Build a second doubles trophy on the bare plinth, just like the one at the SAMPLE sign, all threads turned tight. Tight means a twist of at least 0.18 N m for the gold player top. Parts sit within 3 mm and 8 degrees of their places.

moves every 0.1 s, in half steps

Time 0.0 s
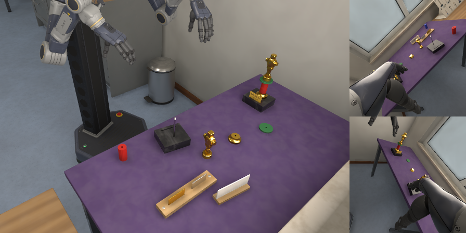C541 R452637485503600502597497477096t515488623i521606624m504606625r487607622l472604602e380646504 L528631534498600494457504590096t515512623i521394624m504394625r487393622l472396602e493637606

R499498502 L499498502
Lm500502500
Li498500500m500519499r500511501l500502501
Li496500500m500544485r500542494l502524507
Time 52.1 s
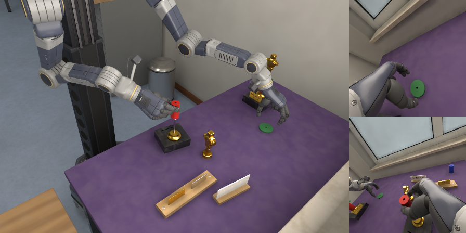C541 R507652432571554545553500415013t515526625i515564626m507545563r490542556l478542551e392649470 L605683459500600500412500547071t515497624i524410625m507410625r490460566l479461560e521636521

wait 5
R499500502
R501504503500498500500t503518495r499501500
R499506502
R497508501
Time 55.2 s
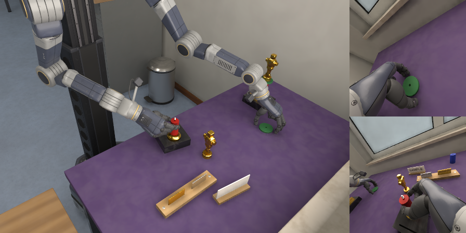C541 R508673432571554545554500416013t516526625i515564626m507545563r490543556l478542551e390648472 L605695459500600500412500547072t515497624i524410625m506410625r490460566l479461560e520636519

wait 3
Rt500509498i501491498 Lt500494500i500505500m500505500
Rt501500500i500499500
Rt500499500i500501500 L498500499t500494500i500505500m500505500
Rt500498500i500503500 Lt500495500i500505500m500505500
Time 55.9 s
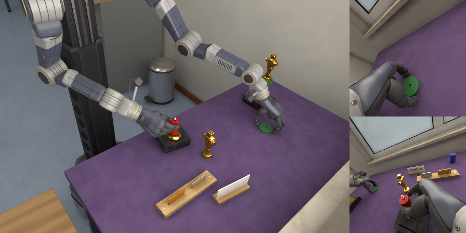C541 R508673432571554545554500416016t516524625i515565626m507545563r490543556l478542551e390648472 L605695459500600500411500547062t515491624i524415625m506414625r490460566l479461560e520636519

Rt500497500i500504500 L497500501t500495500i500505500m500505500
Rt500493500i500509500m500500502r500499502l500499501 Lt500495500i500505500m500505500
Rm500500506r501497503l501497503 Lt500495500i500505500m500505500
Rt499497499r500498506l500499504 Lt499500500i499500500m500505500
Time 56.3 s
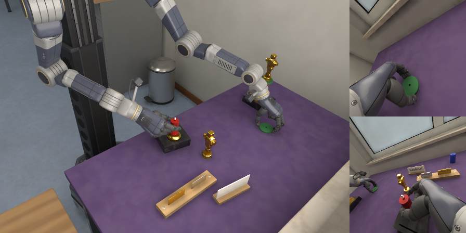C541 R508673432571554546554500416024t516520625i515572626m507545564r490542557l478541552e390648472 L605695459500600500412500547054t515488624i524420625m506419625r490460566l479461560e520636519

Rm499500506l501499503 Li500499500m501505500
Rm499499505r500500503l500501504 Lt500496500i500502500m500501500r500500499
Rm500499504r500500502 Lt501489499i500505499m500503499r500500498l500500498
Rm500500502r500500502l500500503 Lt501483498i499508499m500505499r500500497
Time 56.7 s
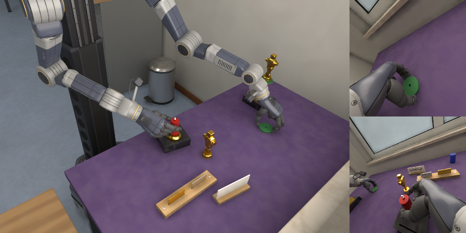C541 R508673432571554545554500416026t515518624i515575626m506544573r490540563l478540557e390648472 L605695459500600500412500547052t515488624i524421625m506421625r490460565l479461559e520636519

Rm500500502r500500502 Lm500506499r500500497l501500497
Rm500500501r500500502 Lt501484499i499508500m500507499r500500497
R491492495r500500502 L496490499r500500497l501499497
R479480487l501499501 L490470497500502500500r500500497
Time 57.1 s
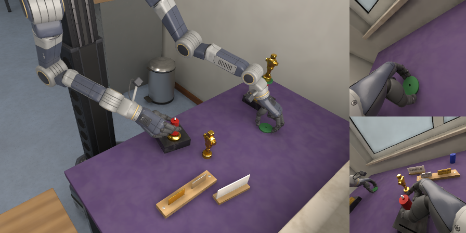C541 R507672432571554545554500416026t515518624i515575626m506544574r490540565l478540559e390648472 L605695459500600500412500547050t515487625i524421626m506421625r490460562l479460556e520636520

R467470479 L473454494500504500500
R457462470500502500500 L447452488500506500500t501485498i499508499r500500497l500500498
R454466454497506501500 L428456482500512500500
R458476434497508501500 L417458478500520500500
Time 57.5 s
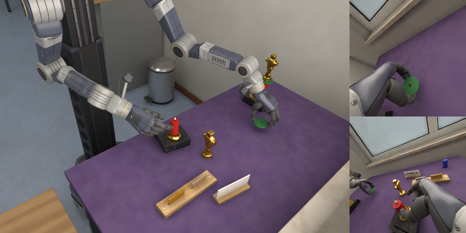C541 R499666424572554543552500414026t515518624i515575626m506544574r490540566l479539560e389647475 L595685457500600500414500551050t515487625i524421626m506421625r491460558l479460553e514641522

R463486424499510502500 L410460474500524500500r499499498l500499498e467522519
R470492422499512502500 L408464473502522501500
R475498432499512504500 L407466475502520501500
R480500443499510504500 L405466475499520502500r500498499l500499499
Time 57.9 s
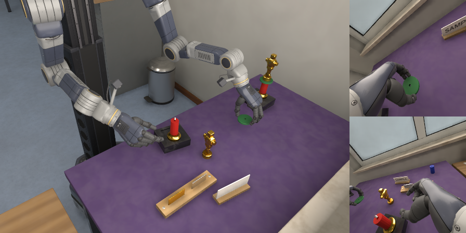C541 R493664409574556538545500411026t515518624i515575626m506544574r490540566l479539560e393649472 L578678452501600500423500563050t515487625i524421626m506421625r490459557l479459552e506646526

R484500457497506501500 L405466475499520502500
R489498469497504501500 L405468475500518500500
R493498483 L407468475500518500500
R497500495500502500500 L408468473499518502500
